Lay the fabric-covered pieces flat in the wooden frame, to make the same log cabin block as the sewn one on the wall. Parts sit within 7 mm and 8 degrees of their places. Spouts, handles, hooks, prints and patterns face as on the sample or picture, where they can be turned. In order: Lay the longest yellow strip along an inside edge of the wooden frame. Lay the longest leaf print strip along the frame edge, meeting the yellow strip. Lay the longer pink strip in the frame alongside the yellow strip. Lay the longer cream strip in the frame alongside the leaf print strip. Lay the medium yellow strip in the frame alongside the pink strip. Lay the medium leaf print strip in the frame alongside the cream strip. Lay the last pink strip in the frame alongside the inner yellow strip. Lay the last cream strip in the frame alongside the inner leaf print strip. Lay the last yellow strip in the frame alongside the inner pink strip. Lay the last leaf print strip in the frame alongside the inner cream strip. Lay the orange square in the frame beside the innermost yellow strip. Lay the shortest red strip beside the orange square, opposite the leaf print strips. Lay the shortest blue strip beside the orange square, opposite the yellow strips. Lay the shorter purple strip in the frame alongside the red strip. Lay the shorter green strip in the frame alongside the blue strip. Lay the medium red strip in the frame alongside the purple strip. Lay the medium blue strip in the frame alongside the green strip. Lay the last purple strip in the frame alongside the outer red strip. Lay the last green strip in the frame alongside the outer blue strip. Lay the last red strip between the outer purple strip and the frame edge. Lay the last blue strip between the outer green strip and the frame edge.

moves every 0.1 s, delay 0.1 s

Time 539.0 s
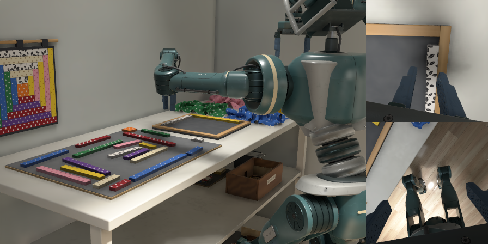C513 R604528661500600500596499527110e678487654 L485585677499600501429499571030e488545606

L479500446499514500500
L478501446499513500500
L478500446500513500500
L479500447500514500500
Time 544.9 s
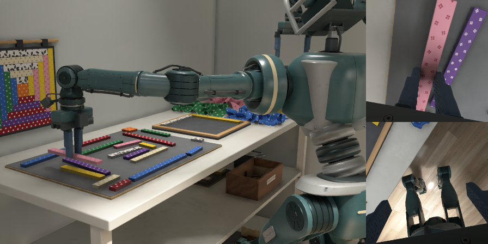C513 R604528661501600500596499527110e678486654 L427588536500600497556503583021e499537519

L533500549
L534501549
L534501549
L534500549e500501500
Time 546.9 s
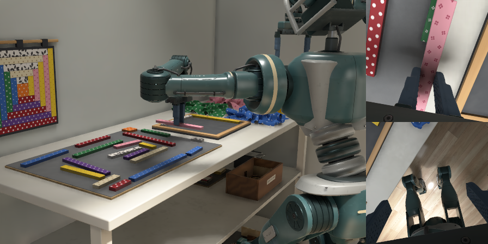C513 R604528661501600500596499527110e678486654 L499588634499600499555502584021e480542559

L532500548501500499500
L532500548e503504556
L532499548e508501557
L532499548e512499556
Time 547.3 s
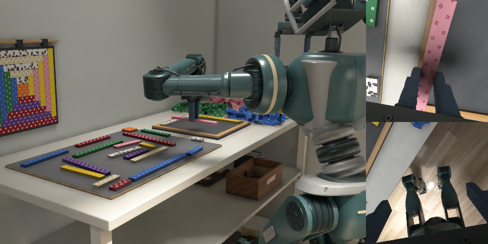C513 R604528661501600500596499527110e678487653 L514588656500600499555501584021e482545589

L533500548e517502555
L533500548e520501552
L533500548
L531500547
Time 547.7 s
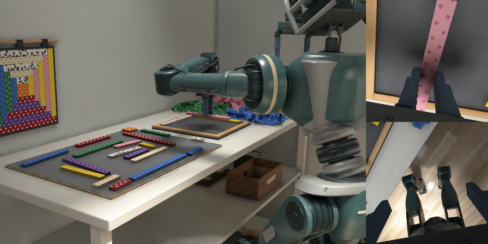C513 R604528661501600500596499527110e678486653 L527588672500600499555501584021e488545606

L530499545
L525500537
L518500527
L509500515
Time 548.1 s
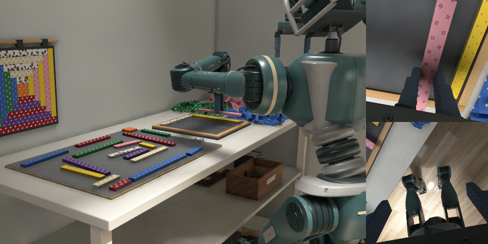C513 R604528661500600500596499527110e677487653 L539588689499600499555501584021e501545624

hold
hold
hold
hold
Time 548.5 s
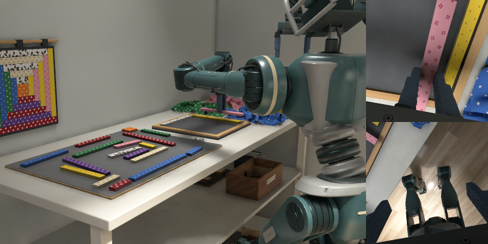C513 R604528660500600500596499527110e677487653 L541588691499600500555501584021e504544627

L497503503
L493505508
L488509515500499500500
L484512520500499501500
L483514522
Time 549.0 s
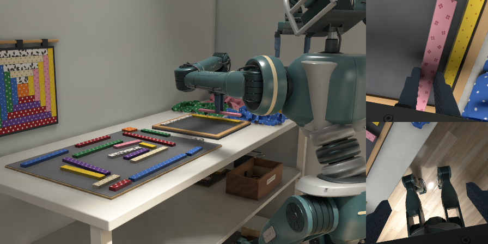C513 R604528660500600500596499527110e678487653 L537591696499600499554501584021e506545629

L484514521
L488512515
L493509509500499501500
L497507504
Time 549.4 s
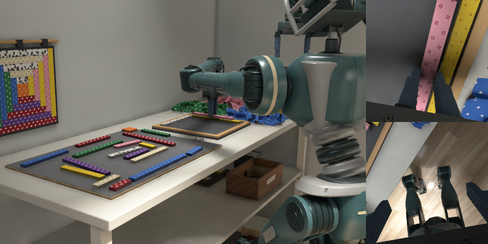C513 R604528661500600500596499527110e678487653 L532596703499600499554502584021e509547632

L499506502
L499505502
L499503503
hold
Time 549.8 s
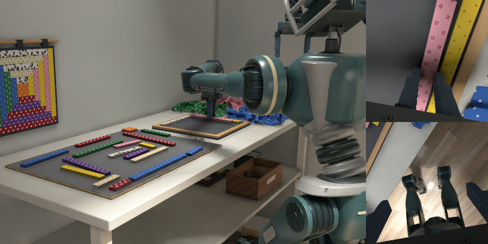C513 R604528661500600500596499527110e678487653 L531598704498600499553502584021e510547633

L500500502
hold
L500500501500500499510
L500500500500500499505
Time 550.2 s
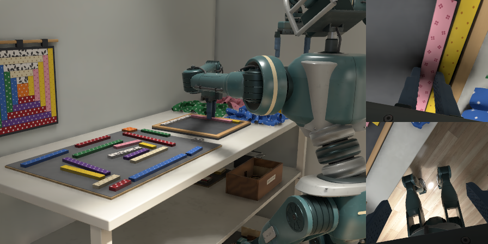C513 R604528661500600500596499527110e678487653 L531599705498600499554502584021e511548633

L500500500500500500500
hold
hold
hold
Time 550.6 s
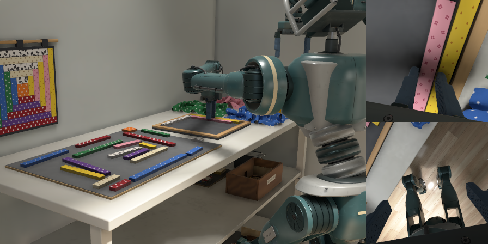C513 R604528661500600500596499527110e678487653 L531599705498600499554502584026e511548633

L500492500500500500504
L499483498500501500500
L496473489500505500500
L490470477500510500500
L484476464500514500500
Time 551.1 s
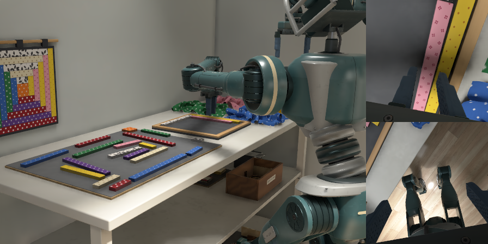C513 R604528661500600500596499527110e678487653 L531593703498600499556502583030e510545632

L481487453500517500500
L479496447500518500500
L478500446500518499500
L478501446499518499500
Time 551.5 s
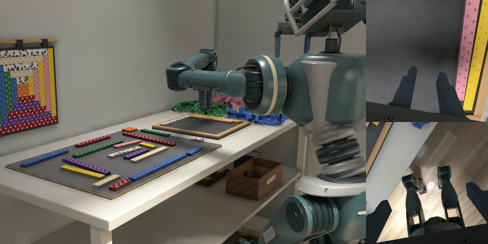C513 R604528661500600500596500527110e678487653 L521586684498600500575501566030e491544612

L478501447499518500500
L479501447499518500500
L479501447499518500500
L478500446499518499500
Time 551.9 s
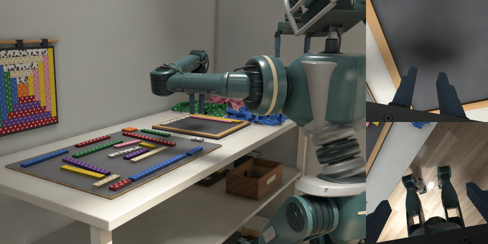C513 R604528661500600500596500527110e678487653 L513586665498600500588501548030e484544597

L478500446499518499500
L478501447500518500500
L479501447500518500500
L479500447499518500500
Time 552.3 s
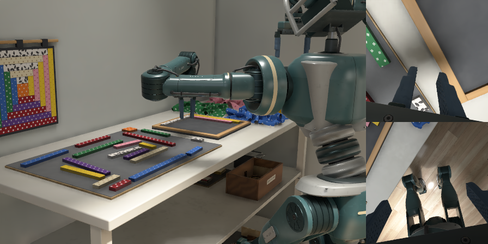C513 R604528661500600500596500527110e678487653 L502586640499600500598501520030e479543566

L479500447499518500500
L478500448499518500500
L478500448499518500500
L478500447499518500500
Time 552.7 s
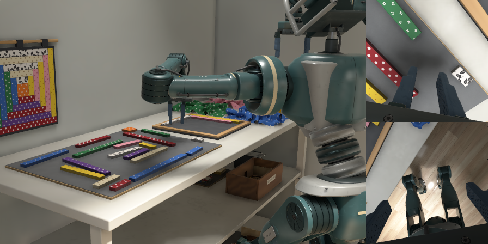C513 R604528661500600500596500527110e678487653 L493586621499600500600501498030e483541547

L478500447500518500500e529497450
L479500448500518500500e531501454
L479500448499518500500
L479500449499518500500
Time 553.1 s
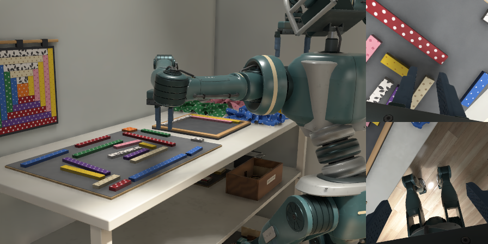C513 R604527660500600500596499527110e678487653 L483586600500600500596500473030e494539525

L480500451499517500500
L483500460499514501500
L487500471499511501500
L493500485500506500500
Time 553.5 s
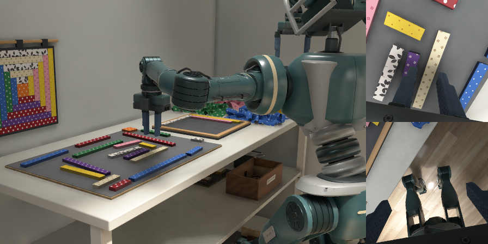C513 R604528660500600500596499527110e678487654 L475586580500600499587500451030e506539512

L498500495e503504497
hold
hold
L501504500
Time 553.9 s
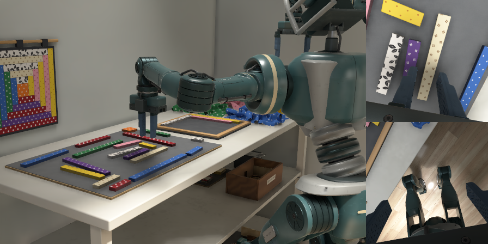C513 R604527660500600500596499527110e678486654 L473586576500600499585500447030e508540510

L501509499
L502516498
L503521497
L504523497500501501500
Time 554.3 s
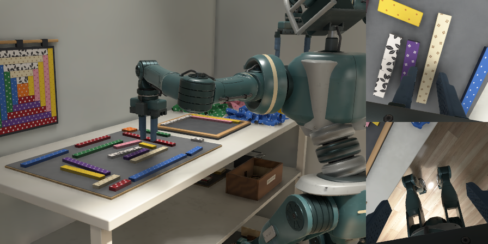C513 R604528661500600500596499527110e678486654 L473591576500600499585500447030e509540509

L503522497
L502517498e502504499
L500512499
L500506500
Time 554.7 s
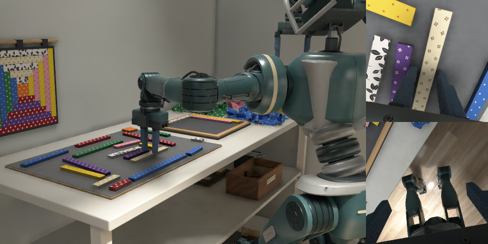C513 R604528661500600500596499527110e678486654 L474598574499600499584500446030e511540508

hold
hold
L500500500500500500487
hold
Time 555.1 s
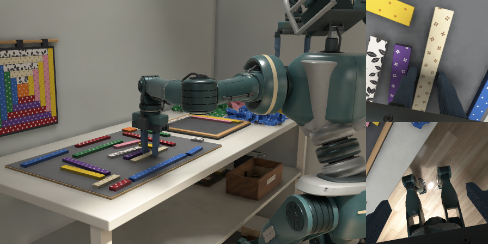C513 R604527661500600500596499527110e678487654 L474600574499600499584500446026e511541508

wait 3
L500500500500500500495
hold
hold
L500491500
L500482502
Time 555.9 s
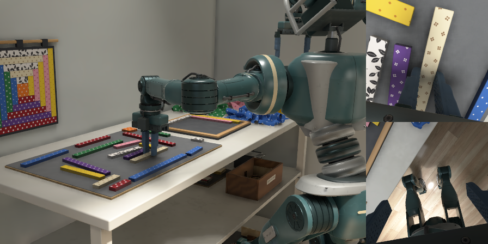C513 R604528661500600500596499527110e678487654 L474600574499600499584500446021e511541508

L502475514
L504473528e478500517
L506480543e468501526
L507490553e462501535
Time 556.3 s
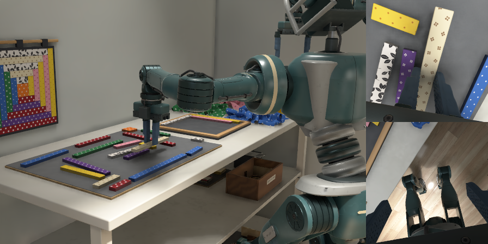C513 R604527660500600500596499527110e678486654 L476589582499600499584501446021e503540515

L508498558e460502543
L508500559
L507500558
L507500558
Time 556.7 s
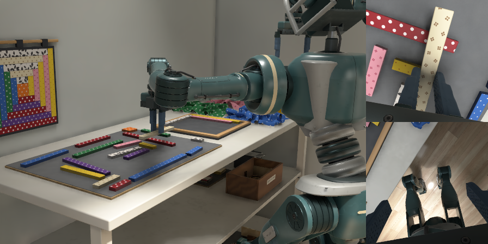C513 R604527661500600500596499527110e678487653 L479588603499600498584500446021e491540529

L508500558
L508500559501500500500
L507500559
L507500558
